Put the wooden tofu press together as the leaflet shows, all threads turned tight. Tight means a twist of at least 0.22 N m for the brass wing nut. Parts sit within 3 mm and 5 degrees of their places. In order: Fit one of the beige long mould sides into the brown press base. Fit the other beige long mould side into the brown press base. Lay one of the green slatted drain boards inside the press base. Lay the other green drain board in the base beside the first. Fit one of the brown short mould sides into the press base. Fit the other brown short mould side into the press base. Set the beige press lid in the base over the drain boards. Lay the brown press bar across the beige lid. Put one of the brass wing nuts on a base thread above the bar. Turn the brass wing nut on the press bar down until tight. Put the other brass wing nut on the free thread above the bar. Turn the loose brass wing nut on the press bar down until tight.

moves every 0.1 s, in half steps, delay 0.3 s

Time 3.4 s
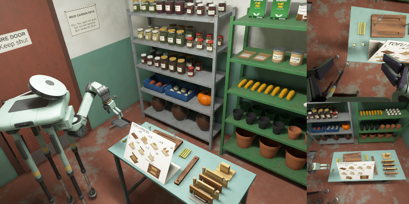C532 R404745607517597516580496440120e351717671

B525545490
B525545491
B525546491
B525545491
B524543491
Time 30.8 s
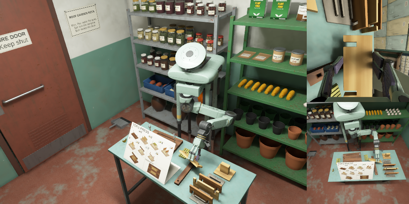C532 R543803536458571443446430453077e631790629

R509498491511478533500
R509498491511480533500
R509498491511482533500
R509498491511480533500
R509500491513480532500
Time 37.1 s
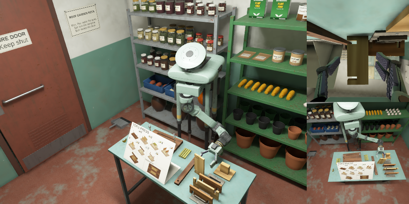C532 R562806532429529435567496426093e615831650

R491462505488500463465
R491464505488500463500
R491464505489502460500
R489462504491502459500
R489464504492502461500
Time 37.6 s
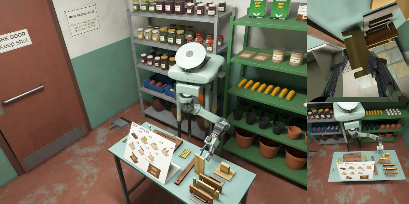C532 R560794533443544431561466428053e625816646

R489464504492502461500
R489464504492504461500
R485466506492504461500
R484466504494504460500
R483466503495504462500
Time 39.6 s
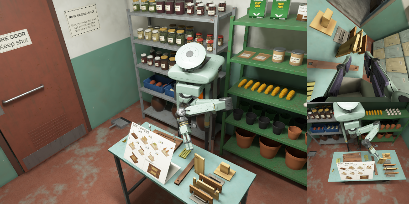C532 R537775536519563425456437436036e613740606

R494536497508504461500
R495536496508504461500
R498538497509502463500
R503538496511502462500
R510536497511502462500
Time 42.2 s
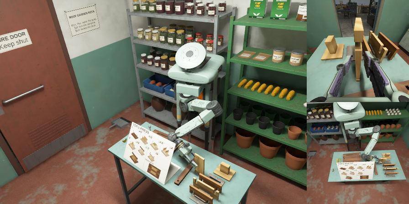C532 R547803526559543432424500435036e588736589

hold
hold
hold
hold
hold
hold
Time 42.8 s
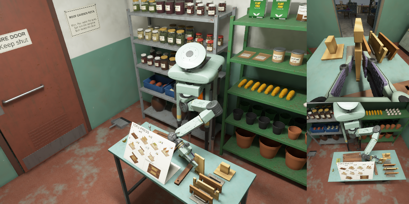C532 R547803526559543432424500435021e588736589

hold
hold
hold
hold
hold
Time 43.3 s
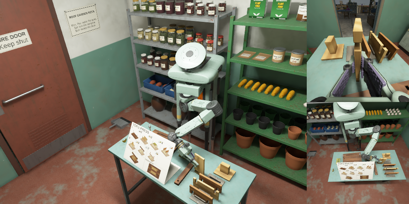C532 R547803526559543432424500435012e588736589

R500472500
R497444502
R485430515508500510500e519482522
R474438531517498518500e529498518
R463454544521498525500e523504512
R451468552522498527500
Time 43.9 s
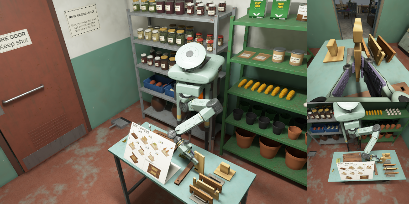C532 R546795526559543432424500435011e589733591

R446482560525498528500
R445490561527498528500e497498499
R443494562526496531500e497498499
R441496563526496531500
R441500563527498528500
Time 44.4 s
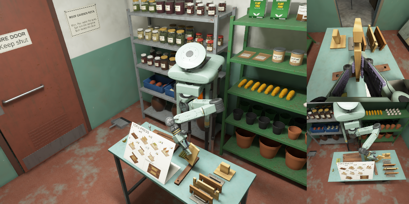C532 R535786539546568444426496433011e594733594

R444504563527498528500
R442506564528496530500
R442508564527496528500
R441510563527496528500
R441512563527496528500
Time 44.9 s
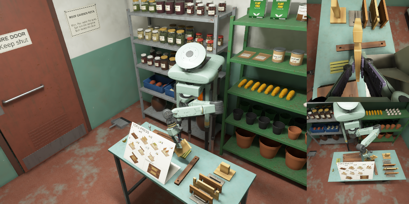C532 R520785556527589464429493430011e593736592

R442512564530496529500e498528488
R444514563530496529500
R443516562530496529500
R443520562529496527500
R443524562529496527500
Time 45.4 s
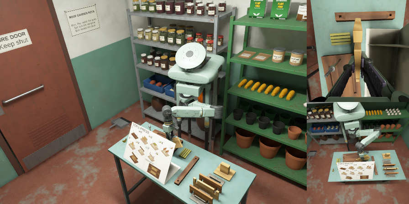C532 R507787570506599485433493426011e592743589

R445526561529496527500
R446530560529496527500
R450534558528496526500
R457536549522498520500e497566490
R466536537515498515500e496556493
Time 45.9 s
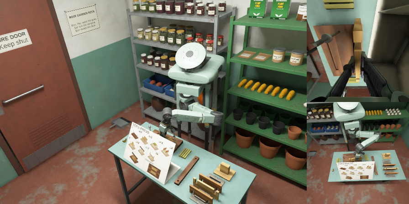C532 R491793588479597513437497422011e591755585

R480524522508498507500
R493508508
hold
hold
R503504496
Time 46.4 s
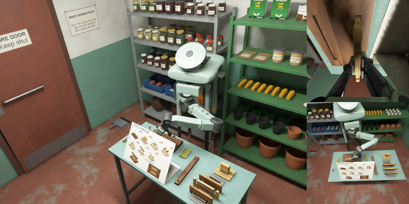C532 R482801598467591526439501421011e590768583

R502510495
R502514495
R500514496
R501516497498500501500
R500516500
R500516500
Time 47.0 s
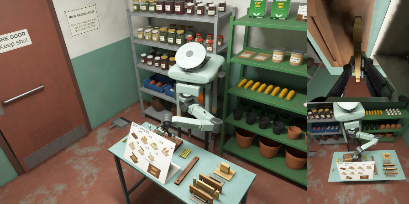C532 R483803597467591526439501421011e591769583

R500516500
hold
hold
R503486496
R503468496
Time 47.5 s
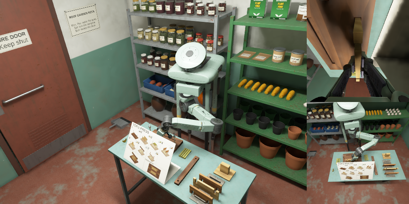C532 R482806597466591526439500421012e591771583

R502468499
R499488503500500500500
R500498500
hold
hold
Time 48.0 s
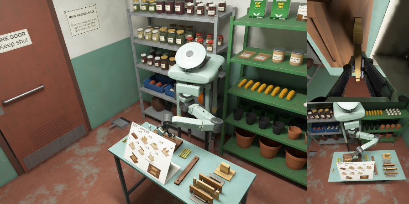C532 R483802597466591525439500421011e591769583

hold
R500508500504500503500
R500516500505498504500
R500518500
R499516503
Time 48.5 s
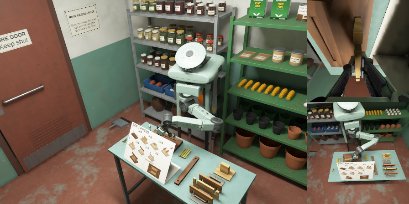C532 R483802597466590526439500421011e591769583

R501518502
R500516500
R500512500
hold
hold
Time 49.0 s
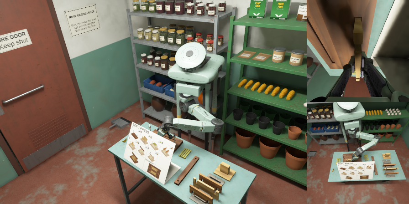C532 R483807597464589527440500420011e592772584

R500502500500500500519
hold
hold
hold
hold
hold
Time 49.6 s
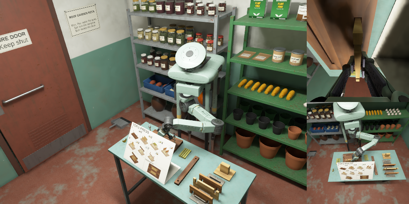C532 R483807597464589527440500420019e593773584

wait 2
R500472500e494492497
R502444499
R509430495499500498500
R521430488498500497500
R548440471492502490500
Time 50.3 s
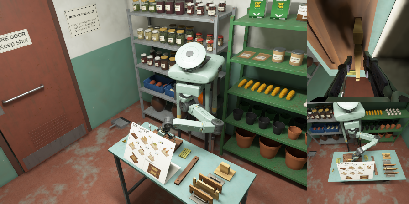C532 R483805597464589527440500420031e592773584

R573450455488502486500e531462522
R585466443487502484500e535472526
R586474433486502483500e535476526
R584482428485502481500e532464528
R582486425485502481500e531444535
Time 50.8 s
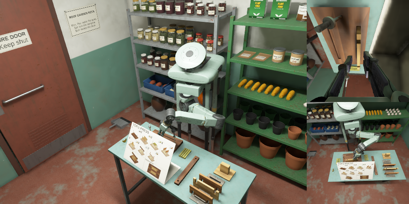C532 R490790593468592524439499421031e596762586

R579490417485502481500e527440535
R574492415485502481500e517434534
R569496411485502481500e506446524
R566498408485502481500
R563500403483502482500
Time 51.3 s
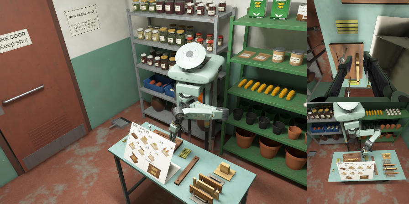C532 R514784572484598510438498422031e604751594

R557502404483502482500
R553502402483502482500
R549506399485502481500
R544508398485502481500
R541510392482502480506
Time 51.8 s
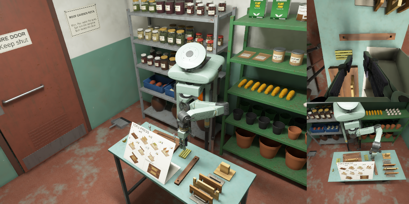C532 R530783548500600497436498423031e604743597

R536512393482504480500
R535516394483504482500
R532518393483502482500
R529522392482502480500
R524528395484502479500
